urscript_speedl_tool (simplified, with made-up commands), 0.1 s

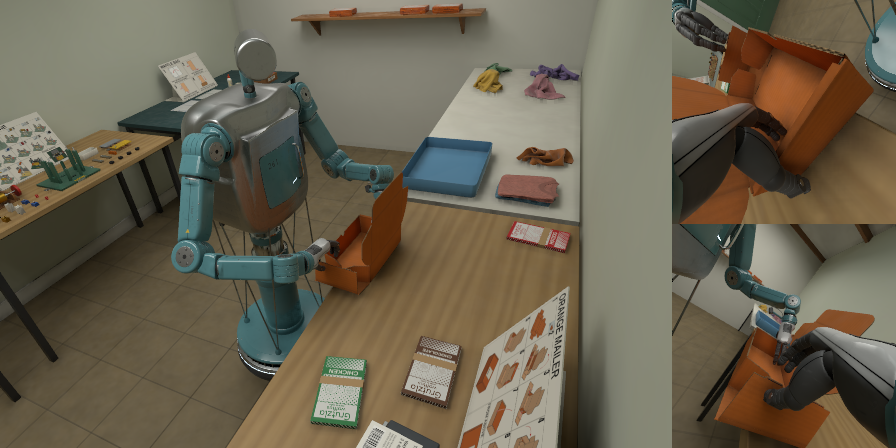R -103 826 1051, 24 85 46, 59 -51 63, 42, tips 16 18 125, 21 76 125, 4 74 125. L 104 899 1252, 39 92 -3, 49 -18 85, 74, tips 15 -2 124, 21 -91 125, 4 -92 125. Base. Camera 1686, -5 55 83, 100 9 0

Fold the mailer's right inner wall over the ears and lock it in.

right: speedl(in_tool([-0.047, 0.126, 0.064, 0.12, -0.46, -0.74]), a=5)
right: rq_move(149)
right: set_thumb([0.000, 0.000, 0.000])
right: set_index([-0.003, -0.011, -0.001])
right: set_middle([0.000, 0.000, 0.000])
left: speedl(in_tool([0.000, 0.000, 0.000, 0.00, 0.00, 0.00]), a=5)
left: rq_move(53)
left: set_thumb([0.000, 0.000, 0.000])
left: set_index([0.000, 0.000, 0.000])
left: set_middle([0.000, 0.000, 0.000])
set_base([0.000, 0.000, 0.00])
